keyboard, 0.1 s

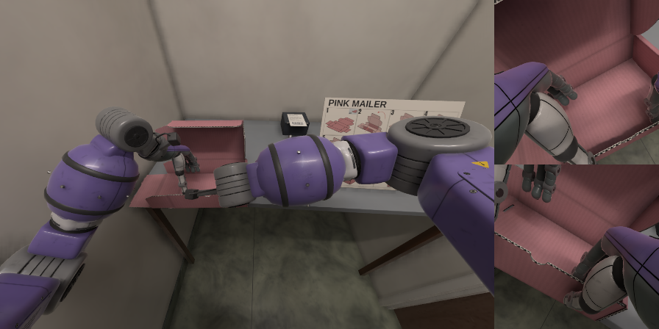R -61 423 292, -10 99 0, -4 0 100, 6, tips 15 35 125, 21 56 126, 4 55 126, -13 54 122. L -169 371 328, 20 96 -21, -3 -21 -98, 90, tips 15 6 125, 21 -99 125, 4 -99 126, -13 -100 122. Base. Head 4 44. Camera 476, 0 69 72, 100 0 0

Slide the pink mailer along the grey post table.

R> x6 thumb 0 2 -1 index 0 -2 -1
